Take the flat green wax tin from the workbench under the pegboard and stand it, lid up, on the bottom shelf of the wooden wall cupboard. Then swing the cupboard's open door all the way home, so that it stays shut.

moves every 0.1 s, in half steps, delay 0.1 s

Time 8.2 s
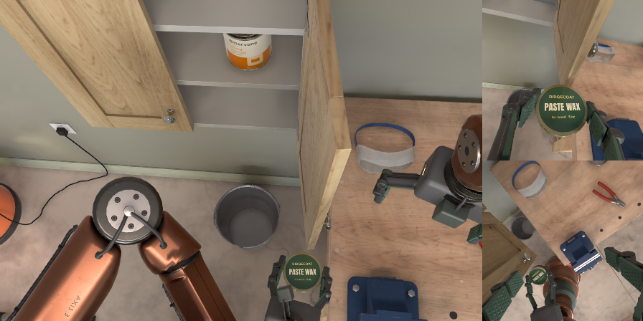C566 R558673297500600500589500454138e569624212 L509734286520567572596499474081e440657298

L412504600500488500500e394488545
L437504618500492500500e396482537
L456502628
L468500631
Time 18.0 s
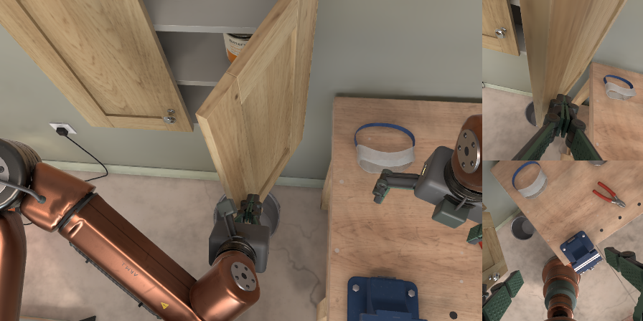C566 R558673297500600500589500454138e569624212 L485704315511571570599500486000e403631305

L406498579
L415500585
L422500593
L432500600e409512485
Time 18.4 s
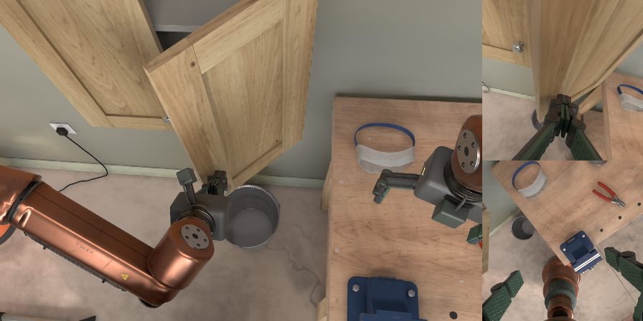C566 R558673297500600500589500454138e569624212 L467704331510571569599500486000e376633304

L440500606e426510484
L451498612e440510487
L459498613e456512490
L469500605e474510494
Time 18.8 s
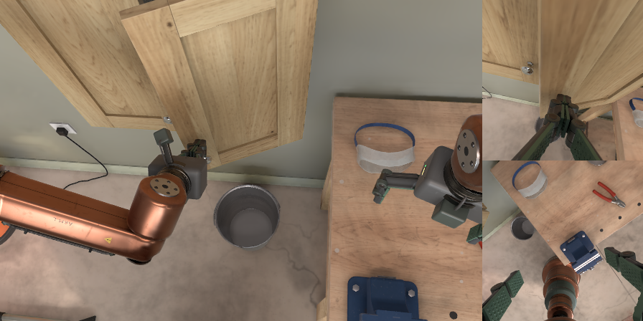C566 R558673297500600500589500454138e569624212 L457704351510571569599500486000e364635302

L479500590
L489498570
L495498553
L498498541
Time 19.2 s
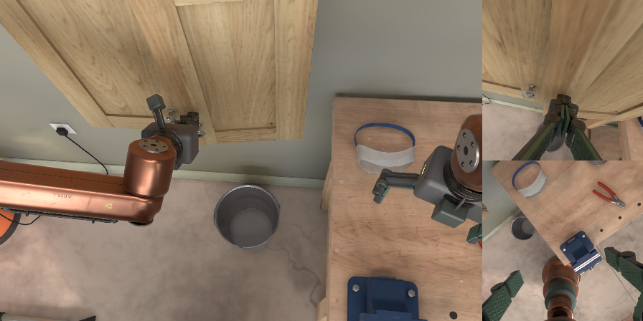C566 R558673297500600500589500454138e569624212 L454704365510571569599500486000e363637301

L500500538
L500498533
L500498529
hold
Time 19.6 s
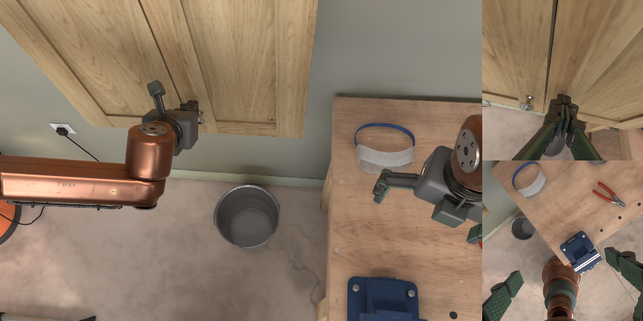C566 R558673297500600500589500454138e569624212 L454705371510571570599500486000e363638302

hold
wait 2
L499496497
L499492488501500498540
L496486471501500498540
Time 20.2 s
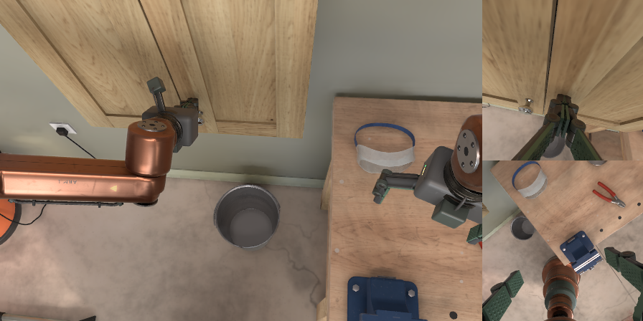C566 R558673297500600500589500454138e569624212 L454704371510571570599500486000e363638302

L494480453500500500540e486482489
L491470431502500501540e483476485
L491464418500500500540e480472482
L488462410500500500540
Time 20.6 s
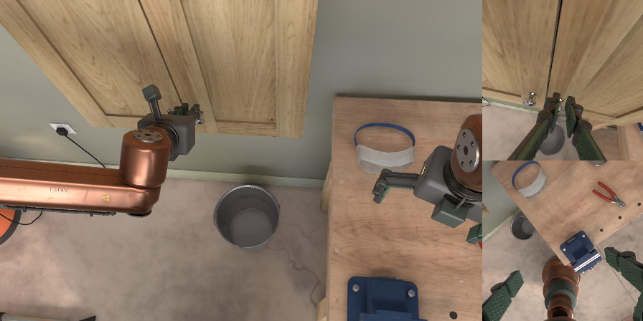C566 R558673297500600500589500454138e569624212 L453700363510571570599500486022e360634299

L488462410499500502540
L488468419499500502540
L490472433499500502540
L494480453497498501540
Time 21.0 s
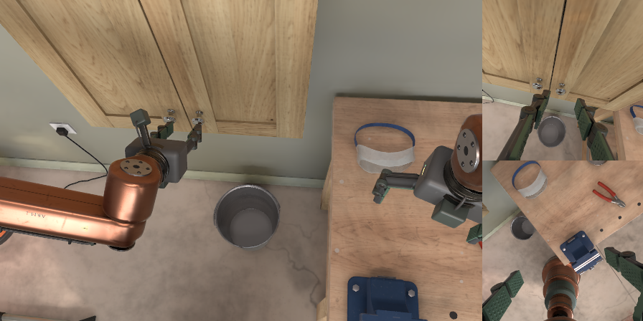C566 R558673297500600500589500454138e569624212 L451694348510570570599500486058e356631296

L497486470498498499540
L499494484500498500540
L499498493500500500540
L499500497500500500540
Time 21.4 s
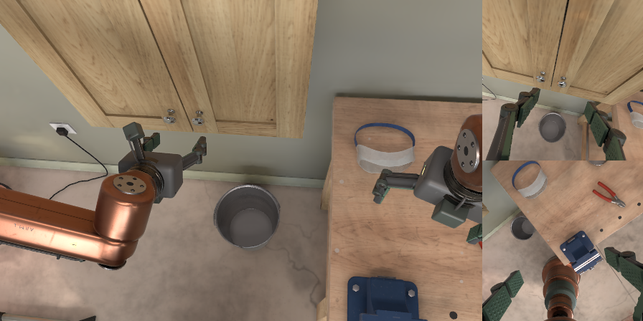C566 R558673297500600500589500454138e569624212 L451692343510571570599500486089e356630296

L498500499500500500540
hold
hold
hold
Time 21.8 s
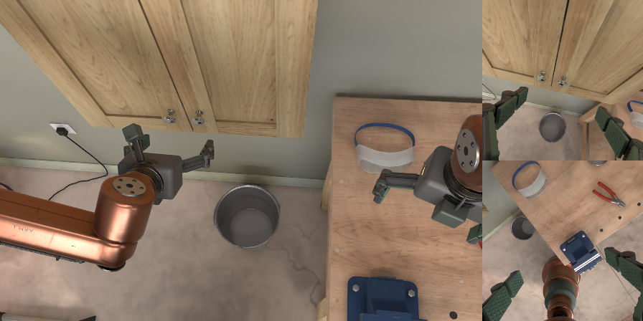C566 R558673297500600500589500454138e569624212 L450692342510571570599500486125e356630296

hold
hold
hold
hold
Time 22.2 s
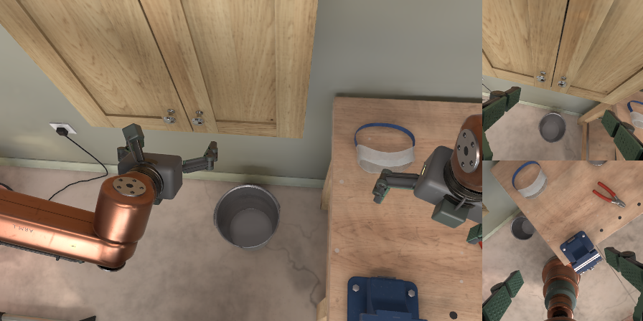C566 R558673297500600500589500454138e569624212 L450692342510571570599500486138e356630296

hold
hold
hold
hold
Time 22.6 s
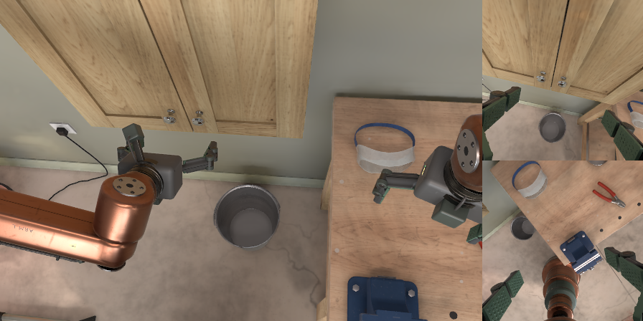C566 R558673297500600500589500454138e569624212 L450692342510571570599500486138e356630296

hold
hold
hold
hold
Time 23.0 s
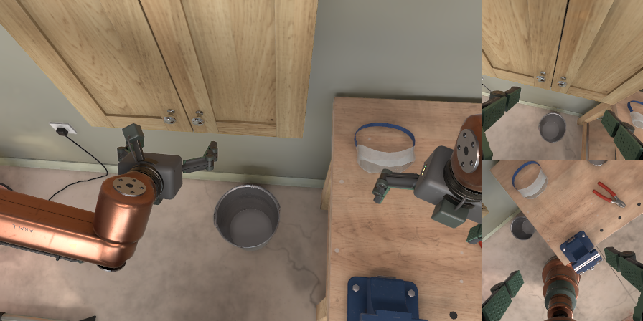C566 R558673297500600500589500454138e569624212 L450692342510571570599500486138e356630296

done
